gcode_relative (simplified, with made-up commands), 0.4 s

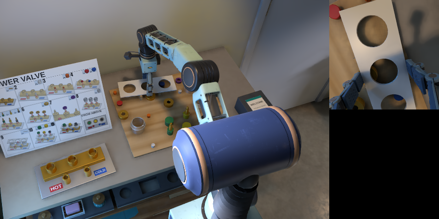R 686 16 52, 0 0 -100, 98 -17 0, 89. Base. Camera -262 390 1193, 55 -27 -79, -39 -92 5

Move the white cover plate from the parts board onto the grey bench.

G91 G1 X-3.6 Y-21.0 Z50.6 A0.0 B-0.1 C-11.0 S80.0
